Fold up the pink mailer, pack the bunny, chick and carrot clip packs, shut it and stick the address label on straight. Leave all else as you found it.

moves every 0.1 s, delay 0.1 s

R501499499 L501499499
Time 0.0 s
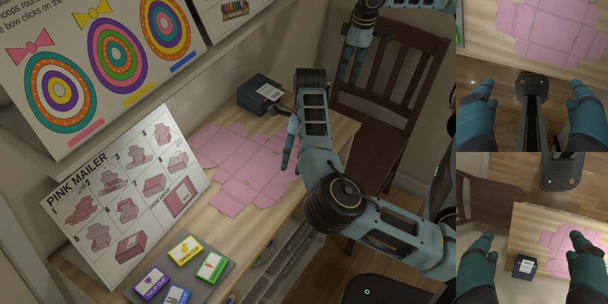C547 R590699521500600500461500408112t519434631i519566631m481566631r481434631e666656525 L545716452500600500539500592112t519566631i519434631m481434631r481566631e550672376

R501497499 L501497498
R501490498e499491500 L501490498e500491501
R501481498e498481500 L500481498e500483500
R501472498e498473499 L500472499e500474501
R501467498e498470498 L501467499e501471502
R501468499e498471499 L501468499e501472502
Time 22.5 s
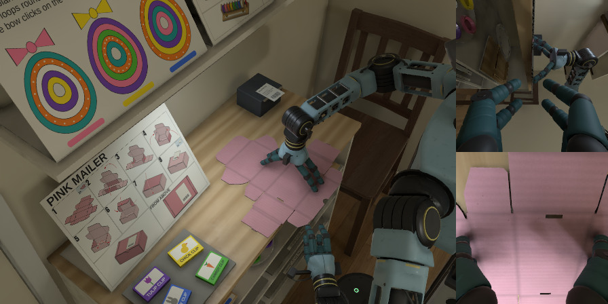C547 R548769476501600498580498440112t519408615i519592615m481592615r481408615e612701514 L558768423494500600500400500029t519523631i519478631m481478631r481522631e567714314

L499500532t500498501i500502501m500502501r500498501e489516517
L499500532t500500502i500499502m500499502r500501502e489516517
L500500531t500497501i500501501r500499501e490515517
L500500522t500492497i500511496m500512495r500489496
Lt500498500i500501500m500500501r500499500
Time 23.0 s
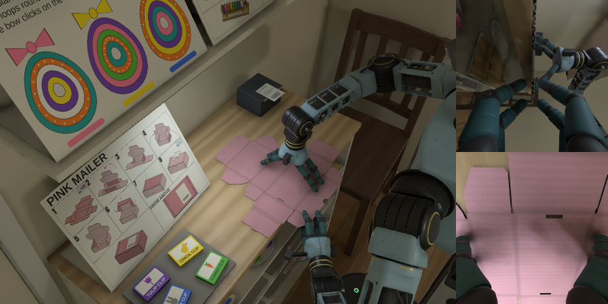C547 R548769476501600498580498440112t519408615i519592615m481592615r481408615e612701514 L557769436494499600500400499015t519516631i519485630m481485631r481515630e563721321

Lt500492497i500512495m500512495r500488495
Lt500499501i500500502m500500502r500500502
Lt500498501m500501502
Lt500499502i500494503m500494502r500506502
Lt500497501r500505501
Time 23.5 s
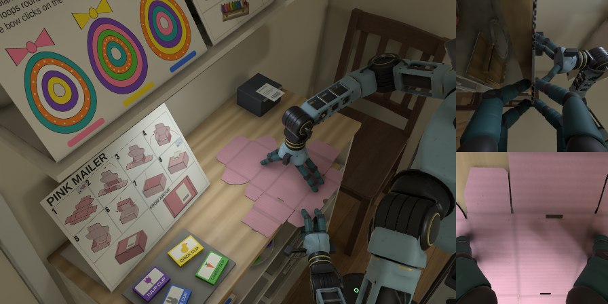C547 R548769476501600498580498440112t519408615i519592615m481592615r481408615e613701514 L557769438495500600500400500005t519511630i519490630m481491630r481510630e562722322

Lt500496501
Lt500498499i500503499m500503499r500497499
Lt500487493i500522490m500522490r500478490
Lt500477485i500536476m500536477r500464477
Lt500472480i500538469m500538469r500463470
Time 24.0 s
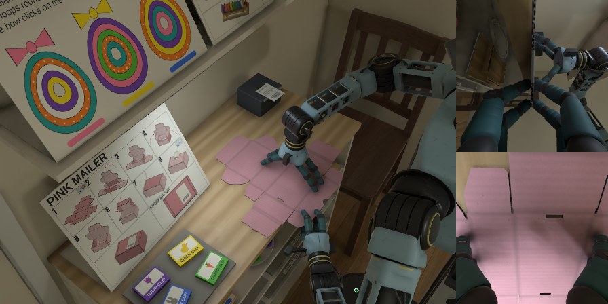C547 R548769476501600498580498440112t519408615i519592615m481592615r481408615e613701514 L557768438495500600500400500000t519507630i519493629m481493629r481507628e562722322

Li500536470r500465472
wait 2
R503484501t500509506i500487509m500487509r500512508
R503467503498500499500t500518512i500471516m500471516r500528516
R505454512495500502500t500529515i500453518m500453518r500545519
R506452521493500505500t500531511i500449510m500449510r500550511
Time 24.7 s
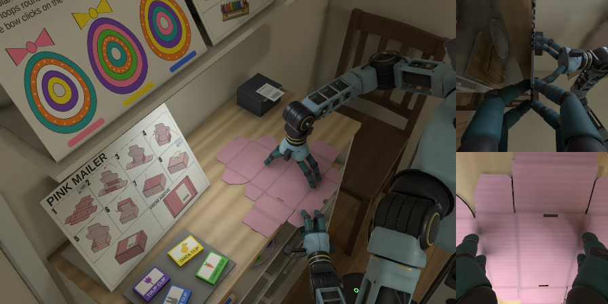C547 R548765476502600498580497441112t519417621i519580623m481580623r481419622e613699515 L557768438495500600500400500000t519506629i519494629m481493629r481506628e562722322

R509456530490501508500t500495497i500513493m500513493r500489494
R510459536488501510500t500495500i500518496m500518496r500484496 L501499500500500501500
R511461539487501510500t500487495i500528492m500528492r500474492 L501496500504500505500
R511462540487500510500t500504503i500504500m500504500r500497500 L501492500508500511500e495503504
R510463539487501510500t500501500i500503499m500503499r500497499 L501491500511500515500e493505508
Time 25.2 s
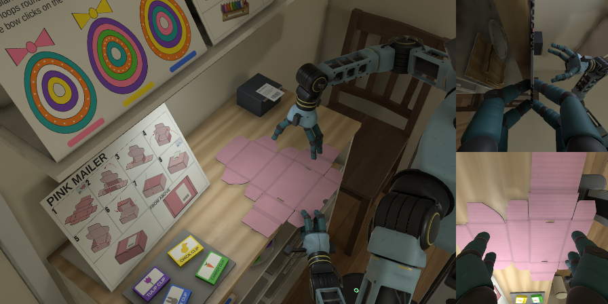C547 R551745489489598482580498440112t519428627i519570628m481570628r481430628e627693525 L557768438495498600503400498000t519506629i519494629m481494629r481506628e562722322

R510466536486502509500t500504503i500497502m500497502r500502502 L500493501512500516500e491507512
R508473530484503507500t500503501i500496502m500496502r500503501 L499496501513500516500e492509515
R506481524483504503500t500513504i500481506m500481506r500518506 L499499501513500517500e491511517
R504489517482505500500t500505501i500496501m500496501r500504501 L498500501513500517500
R503493513482505499500t500506500i500496499m500496499r500506500 L498499502513500517500e490511519
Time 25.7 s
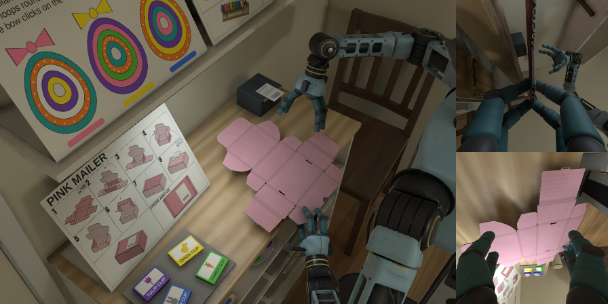C547 R554733502478590462578493438106t519438632i519560633m481560633r481439632e642691530 L557765438498479598526405480000t519506629i519494629m481494629r481506628e559725327

R503496510483506498500t500501500i500501499m500500499r500501500 L497499502513500517500
R503497509483506497500t500510502i500485503m500485503r500516503 L497498502513500517500e488509522
R503498508483506496500t500504500i500496500m500496500r500504500 L497499502512500517500
R502499507482506496500i500493499r500506499 L497498503511500516500e487507522
R502500507482506496500t500501499i500502498m500502498r500498498 L498499502508500511500
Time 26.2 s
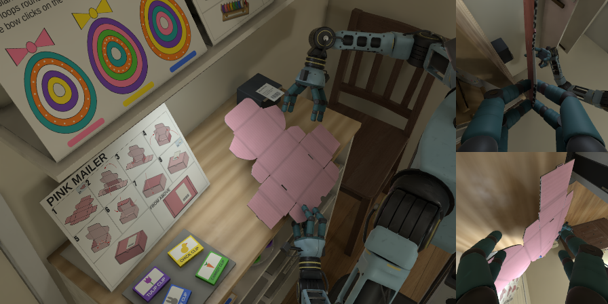C547 R555731506477579442572474436092t519445632i519553633m481553633r481447633e644693530 L556765439505462592548420464000t519506629i519494629m481494629r481506628e555730335

R502501506483506496500t500508500i500495499m500493499r500505499
R502501505483505496500t500504499i500497499r500502499
R502501504483505496500t500508499i500491499m500492499r500508499
R502501504483505496500t500506500i500490500m500490500r500510500
R502501504483506496500t500517500i500474499m500475499r500526499
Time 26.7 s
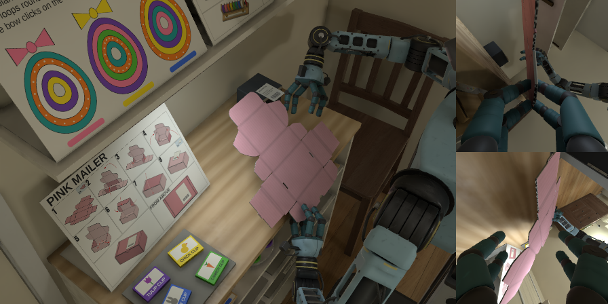C547 R556731508476563426565453440078t519453631i519547631m481547631r481453631e643696529 L555764440508457590553425460000t519506629i519494629m481494628r481506628e553731339

R502501504483506496500t500505500i500495500m500495500r500505500
R501501504483506496500t500505500i500496500m500496500r500504500
R501502504483506495500t500502500
R502502504483506495500t500505500i500496500m500495500r500505500
R502502504483506495500t500505500
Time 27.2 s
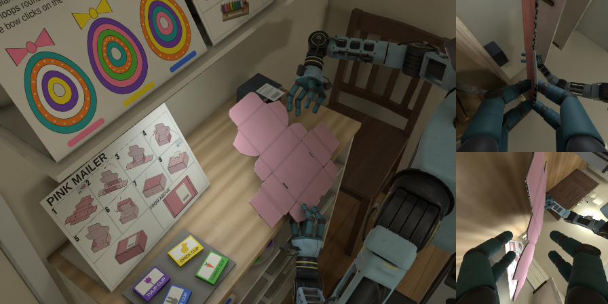C547 R556731510473544415556435449055t519464631i519535631m481535631r481465631e641700527 L555765440508457590553425460000t519506629i519494629m481494628r481506628e553731339

R502502503483506496500t500505500i500495500m500495500r500505500
R502502504483506496500t500505500i500495500m500495500r500505500 Lt500474482m500536471r500465471
R502502503483505496500t500505500i500495500m500495500r500505500
R502501502488503497500t500504499i500493499m500493499r500507499
Rt500514497i500479494m500479494r500521494
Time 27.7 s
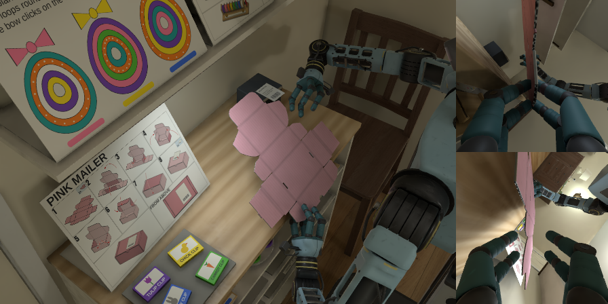C547 R556732512468524408548421463040t519472631i519528631m481528631r481472631e640704525 L555765440508458590553425460000t519506629i519494629m481494628r481506628e553731339

Rt500501500i500499500m500500499r500500499
Ri500505501m500505501r500495501
hold
hold
hold
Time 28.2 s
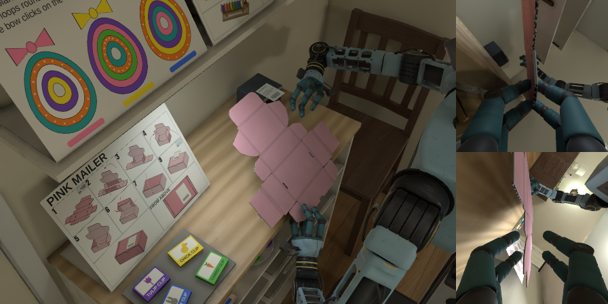C547 R556732512467521408547419465036t519474631i519526631m481526631r481475631e639705525 L555765440508457590553425460000t519506629i519494629m481494628r481506628e553731339

R500499499 L500499499
R499499498
L499499498
hold
hold
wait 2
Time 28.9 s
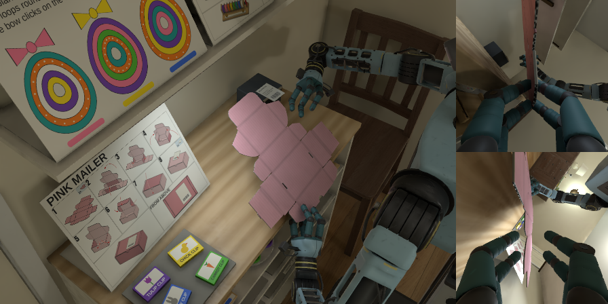C547 R556732512467521408547419465037t519473631i519526631m481526631r481474631e639705525 L555764439508457590553425460000t519506629i519494629m481494628r481506628e553731339

R493506495498497500500t500503499i500495499m500495499r500505499
R485512490497493499500t500511497i500483495m500483495r500517495
R481514481498491498500t500504500i500495500m500495500r500504500
R482511474501490497500t500499501r500500501 Lm500535471r500465469
R486507469504490497500t500509498i500487496m500487496r500513496
R490505467506490497500t500499501i500501501m500501501r500499501
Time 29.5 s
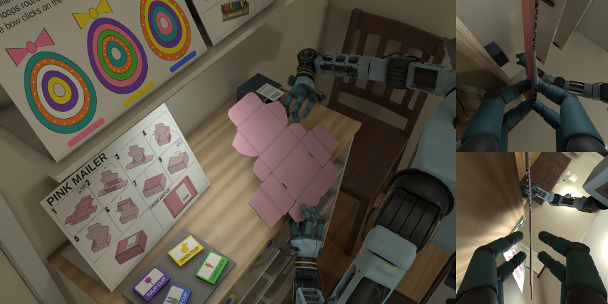C547 R551736507476519405549418471024t519479630i519518630m481518630r481481630e627706520 L555764440508458590553425460000t519506629i519494629m481494628r481506628e553731339

R492505467507490497500t500499501i500504501m500505501r500496501
R493505468507490497500
R495504477i500505501m500505501r500495501
hold
R500500496501499500500
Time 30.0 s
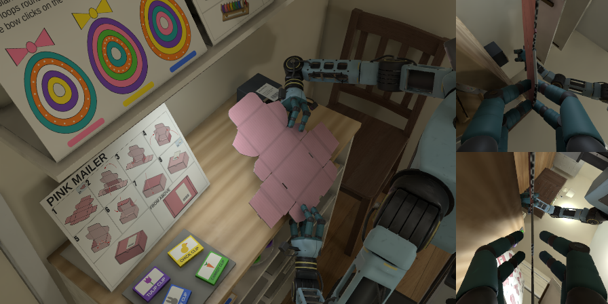C547 R547739494491528404549418471024t519480631i519520630m481520631r481480631e621706517 L555764439508457590553425460000t519506629i519494629m481494628r481506628e553731339

Rt500505500i500496500m500496500r500504500
hold
Rt500505500m500496500
Rt500505500i500496500m500496500r500504500
Rt500505500i500496500m500496500r500504500
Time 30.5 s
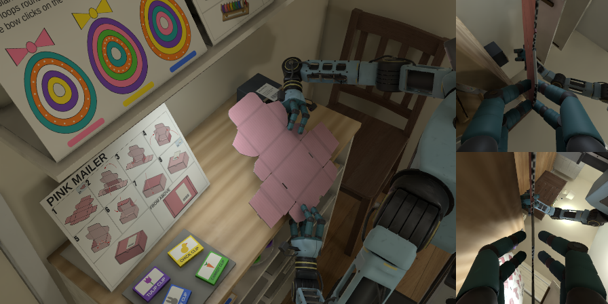C547 R547739494491529405549418471017t519484631i519517631m481517631r481483631e620706517 L555764439508457590553425460000t519506629i519494629m481494628r481506628e553731339

Rt500505500m500496500r500504500
Rt500505500i500496500m500496500r500504500
Rt500505500i500496500m500496500r500504500
Rt500505500m500496500r500504500
Rt500504500i500496500m500496500r500504500
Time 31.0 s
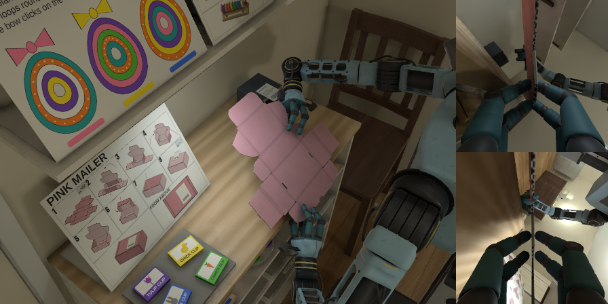C547 R547739494491529405549418471005t519491631i519512631m481512631r481488631e620706517 L555764439508457590553425460000t519506629i519494629m481494628r481506628e553731339

Rt500500499i500496500m500501500r500504500
Rt500499499i500501500m500501500r500504500
Rt500502499i500499499m500499499r500501500
Rt500514494i500482491m500481491r500516491
Rt500524485i500466477m500465477r500531477
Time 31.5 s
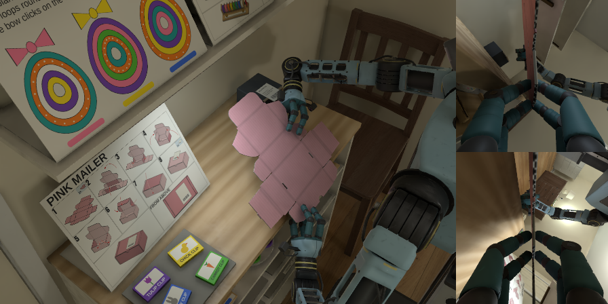C547 R547739494491529405549418471002t519493631i519511631m481511631r481493631e620706517 L555764439508457590553425460000t519506629i519494629m481494628r481506628e553731339

Rt500530478i500458465m500458465r500539465
Rt500529479m500460466r500538466
Rt500528480
hold
Rr500538467
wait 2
R502496500506503504500 L501498500496500494500e493494496
R503494500512505509500 L501496500491500488500e486486491
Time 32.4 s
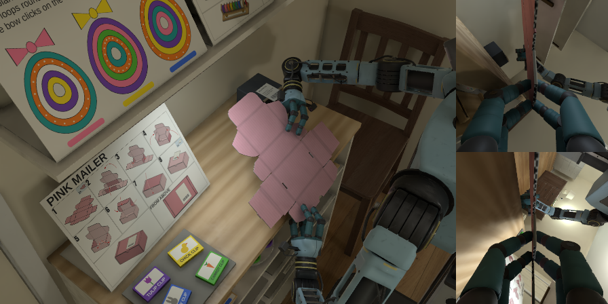C547 R547739493491529405549418471000t519496630i519508630m481507630r481495629e620706517 L555764439508458590553425460000t519506629i519494629m481494628r481506628e553731339

R503495501516505514500 L500494501487500483500e482481487
R501498502515503516500 L500494501486500481500
R499502502514501517500 L499494501486500480500
R497504502514500518500 L498493501486500480500
R498505501514500519500 L497493502485500480500
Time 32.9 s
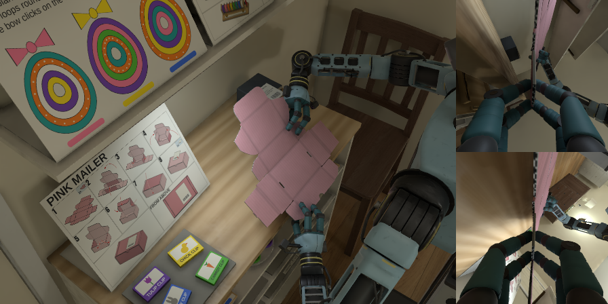C547 R546738494480544413562437453000t519496630i519508630m481507630r481495630e630704522 L554763440499474597532408476000t519506629i519494629m481494629r481506628e548724334

R498505501514500519500 L497492503485500480500
R499506501514500519500 L497492503485500480500
R500507501514499518500 L496492504486500481500
R501508500514499519500 L496494504487500482500
R502509499514500520500 L496495504488500483500
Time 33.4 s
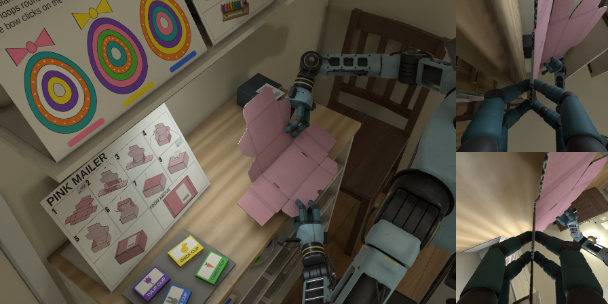C547 R545741495466554423575466443000t519496630i519508630m481507630r481495630e638705525 L552760442495497600505400497000t518506629i519494629m481493629r481505627e545716327

R502510498514500520500 L496496504488500483500
R503511497514500520500 L495497504488500484500
R503512497515499520500 L495498504488500484500t500474482m500537470r500467471
R504513497515499521500 L494498504489499484500
R504513497514499521500 L494498505489499484500
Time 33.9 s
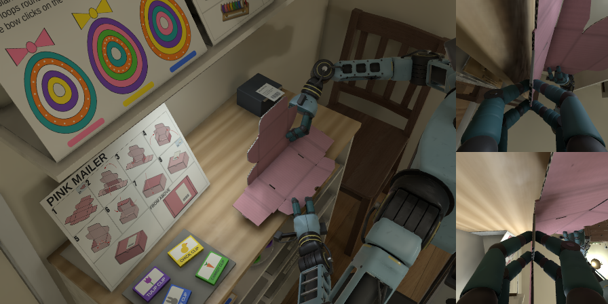C547 R545746495451558435580501440000t519496630i519508630m481507630r481495630e647706525 L550760443496516599482403515000t518506629i519494629m481493629r481505627e543711325

R504514497514500521500 L494498505489499484500
R504515497514500520500 L494498505488500484500
R504516497514500520500 L494498506489500483500
R504516497514499520500 L494498506489500483500
R503517497514499520500 L493499506489499484500
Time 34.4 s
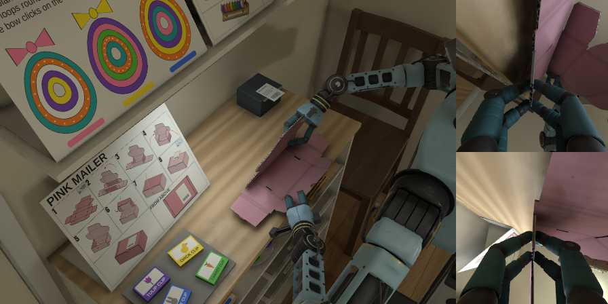C547 R546752495434554447575536444000t519496630i519508630m481507630r481495630e656709524 L548759445502532595460413530000t518506629i519494629m481493629r481505627e541709324

R503518497514499520500 L491500506488499484500r500467472
R503518497513500520500 L491501505489499485500
R503513497509500514500 L493501503492499489500
L496501501494500493500
R500500499498499498500 L496499501493500491500
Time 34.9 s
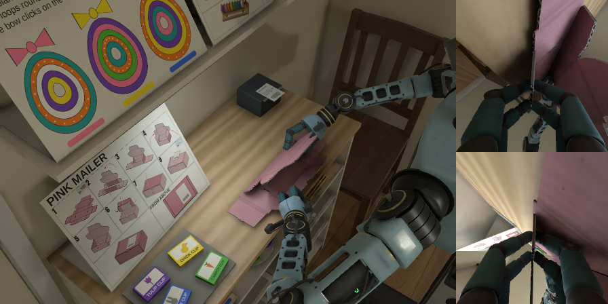C547 R546759495422545457562563454000t519496630i519508630m481507630r481495630e663714520 L545759448509544589444428541000t518506629i519494629m481493629r481505627e529700332

R498497501493499492500 L495497503490500487500
R496495502489499488500 L494496504488499483500
R495495503488500486500 L493496504486499482500
R495496503488500486500 L493497504486500481500
R496496503488500485500 L492497504485500481500
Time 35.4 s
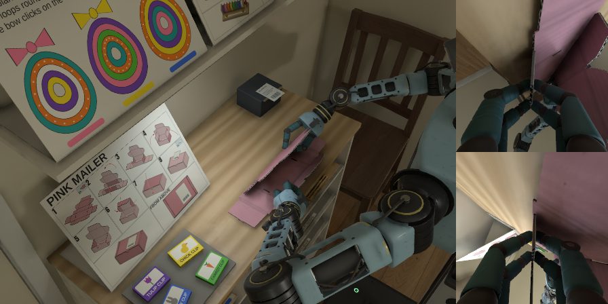C547 R545758496428551452570549448000t519496630i519508630m481507630r481495630e660713522 L544758449519554582432447550000t518506629i519494629m481493629r481505627e521689339

R496496502488499486500 L491498504485500482500
R495496503489499486500 L490498505485499482500
R495497503489499486500 L490498505485499482500e492464541
R495497503489500486500 L490499505485499481500e495476535
R496498502490500488500 L491500504485500481500m500538469r500467473e497485531
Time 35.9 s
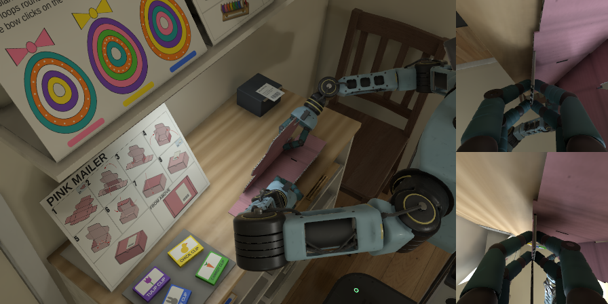C547 R543758497439556444577527443000t519496630i519508630m481507630r481495630e652711523 L541757451533561572422474558000t518506629i519494629m481493629r481505627e515671356

R497498502492500490500 L491501504485500482500e498492530
R498499501493500492500 L491501504485500482500e499495529
R498498502494500493500 L492502505485500482500e499500529
R498499502494500494500 L492502505486500481500e499506527
R498498502495500494500 L493502505486499481500e499511524
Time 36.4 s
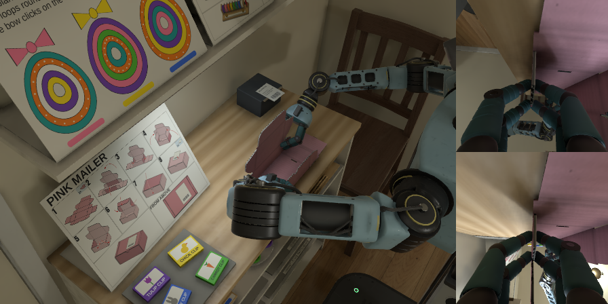C547 R541757498448558437580506440000t519496630i519508630m481507630r481495630e645711523 L538757453552564557421512560000t518506629i519494629m481493629r481505627e514666368

R498499501495500494500 L493503504486499482500e499516522
R498499501495500494500 L493503504486499482500e500518520
R498499502495500495500 L493503504486500482500e500524521
R499499502495500494500 L493504504486499481500e501526520
R499499502495500494500 L494505503486499481500e503530520
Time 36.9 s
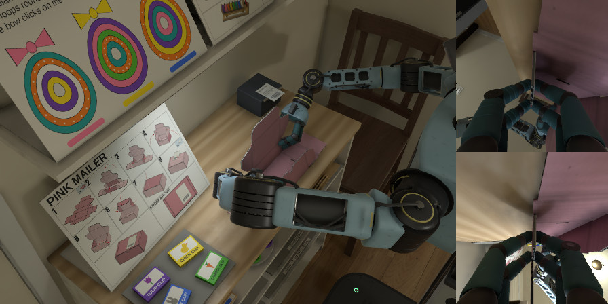C547 R540757499454558433580494440000t519496630i519508630m481507630r481495630e640711522 L535758455569558544428544554000t518506629i519494629m481493629r481505627e514672377

R499499502495500494500 L495505503487499482500e504531519
L497503501491499488500
hold
R501499500 L500501498499499498500
Ri500459465m500461468r500538466
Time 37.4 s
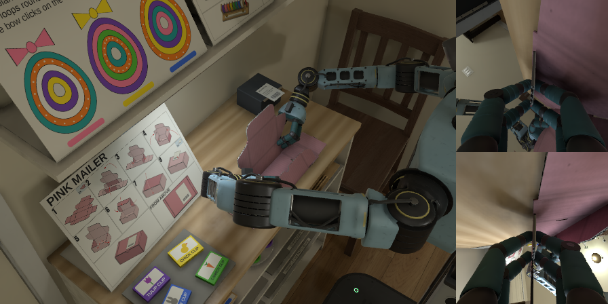C547 R540757499458557430579486441000t519496630i519508630m481507630r481495630e637710521 L533760456579550536438564546000t518506629i519494629m481493629r481505627e515682383

L500500499
hold
hold
R501499501499500499500 L503498497505500507500e497498487
R500500501498500498500 L505496495509500513500e495496473
R500500501497500497500 L507495493513500518500e495494460
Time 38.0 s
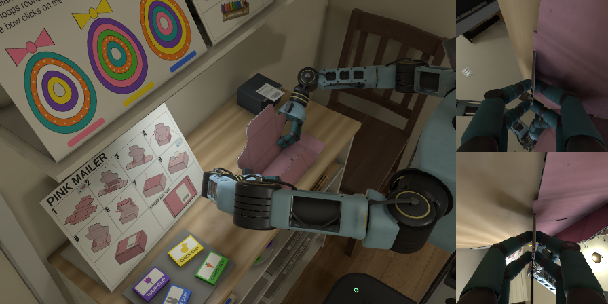C547 R540757499458557429579485441000t519496630i519508630m481507630r481495630e636710521 L534760456577551538437561548000t518506629i519494629m481493629r481505627e515682383

R499500501497500497500 L507495493515499520500e497495457
R499500501497500496500 L507495493516499520500e498495463
R499500501497500496500e490497498 L508496493516500520500e500494466
R499501502497500496500 L508497493515500520500
R499500502497500497500 L508498493515500520500
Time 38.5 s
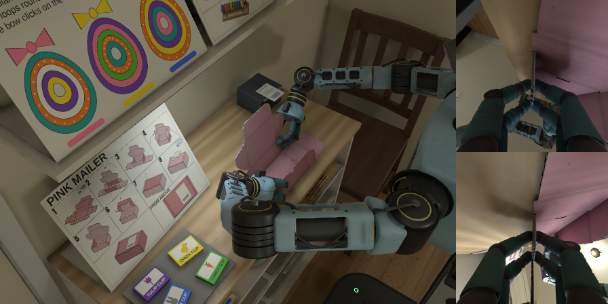C547 R539758499462556427578477442000t519496630i519508630m481507630r481495630e633710520 L536758454561562550424530557000t518506629i519494629m481493629r481505628e513679367

R499500501497500497500 L508499493515500520500
R499500501497500496500 L509500493516500520500
R499501501497500496500 L509501493516500520500t501475483m500538468r500467473
R499501501497500496500 L509502493515500520500
R499501501498500496500 L509503493515500520500
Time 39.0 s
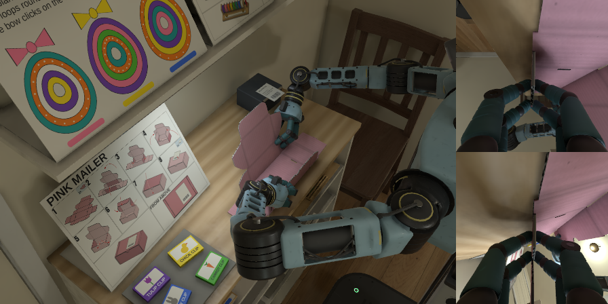C547 R538758500465555424577470443000t519496630i519508630m481507630r481495630e629709519 L539758452543564563420495560000t519506629i519494629m481493629r481505628e514677356

R499500501498500497500 L508503494514500519500
R499500501498500498500 L506503495511500514500
hold
hold
hold
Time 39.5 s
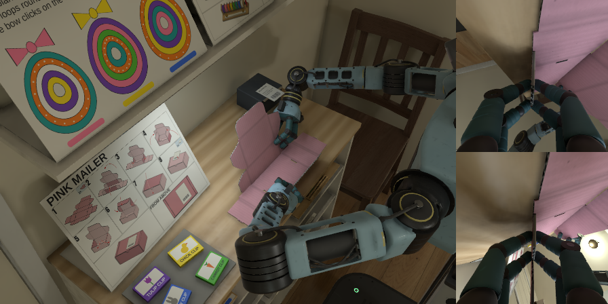C547 R538759500467554422576466444000t519496630i519508630m481507630r481495630e626709518 L541758450530561573424469557000t519506629i519494629m481493629r481505628e516678350

hold
R500500501499500498500t500515491i500476485m500477486r500522486 L501502499502499503500t500486493i500521488m500522487r500481489
R499501501497500496500t500501500i500501500m500501500r500500501 L502503498504499505500t500499500i500499500m500501500r500501500
R498501502496500494500t500498500i500502500m500502500r500498500 L503503498506499507500t500502500i500498500m500498500r500502500
R498501502496501494500t500499500i500500499m500500499r500499500 L503503498506500508500t500500499i500499500m500499500r500500499
R498501501496500494500t500498499i500501499m500501499r500498499 L503503498506500508500t500501500i500498500m500498500r500501500
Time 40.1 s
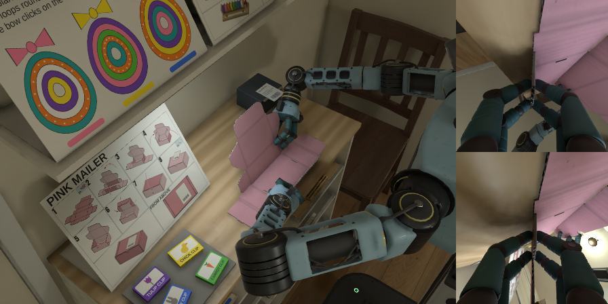C547 R538759501469553421574461445000t519495630i519511631m481510631r481493631e623709517 L542759450527560575425464556000t518508630i519492629m481491630r481507628e516678349

R501501503496500494500t500495500i500503500m500503500r500496500 L503500496506500508500i500500499m500500499
R509500512495501496500t500486500i500512500m500513500r500487500 L501492486505500506500t500515501i500486501m500486501r500515502
R516500521496502498500t500487501i500510501m500510501 L498484477503500504500t500518500m500486501r500516502
R516499520i500506501 L497484479t500513500i500488502m500489501r500512502
R511499511 L499490488t500504500i500494501r500506501
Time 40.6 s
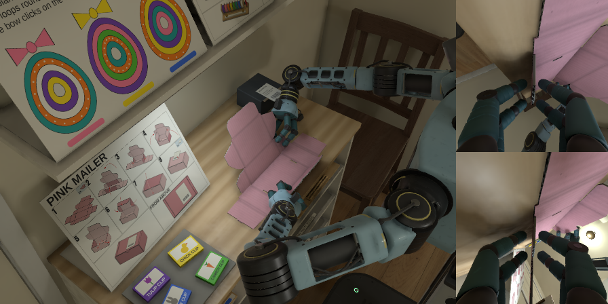C547 R539759505472549418571452447021t519482630i519519631m481518630r481483631e618708515 L541758446521557579429453553022t518521631i519482630m481481630r481518630e518679343

Lr500503501
Lt500499501m500499501
Li500498500
R503499503 L501496497499500500500t500504500i500495500m500495500r500505500
R511497513500502500500 L498486491495499500500t500504500e502480497
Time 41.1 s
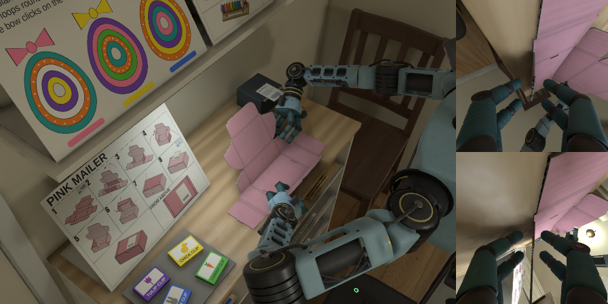C547 R541759508471549418570452447026t519479631i519521631m481520631r481479631e619708515 L541755443521557580429453553032t518525631i519476631m481476631r481524631e520678339

R518493524500504498500 L495478488489498498500t500507500i500493500m500493500r500507500
R523487531503507494500 L492474494481497497500e507493487
R521483530504510488500 L491476503474495496500t500507500i500492500m500493500r500507500e500501500
R516485522502513482500 L491479511471494496500e490499520
R510490513498515478500 L492480517471494496500t500507500i500492500m500492500r500508500
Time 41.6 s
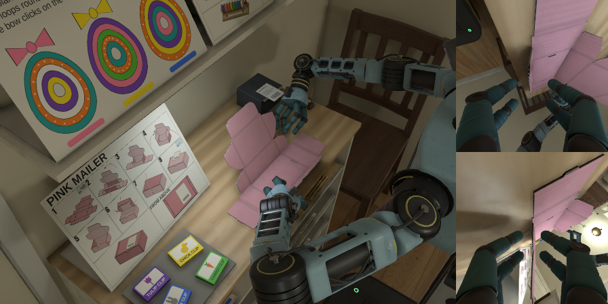C547 R547756517469553421563450441026t519479631i519521631m481520631r481479631e627706520 L539748440522569569427465558049t518533631i519468631m481468631r481532631e522674335

R505496506494516477500 L493482521471494496500
R503499503491516476500 L493484525471495498500
R503501500490516476500 L494487530472495501500
R503502499490516476500 L495492536473497505500
R503502498490517476500 L495498541476498510500
